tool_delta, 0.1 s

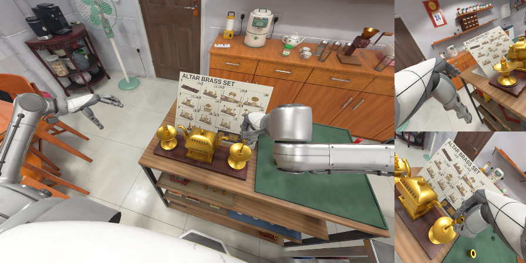R 179 451 335, 0 100 1, -5 -1 100, 13, tips 16 33 134, 26 61 135, 6 63 135, -11 46 60. L -373 475 474, 44 89 12, -55 37 -75, 104, tips 9 10 133, 25 -112 135, 6 -113 135, -11 -113 131. Base. Camera 652, 0 78 63, 100 0 0

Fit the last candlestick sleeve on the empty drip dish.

R503500506500500500487t497516495i498493497m500491496r500500500 L501500500 B500500500
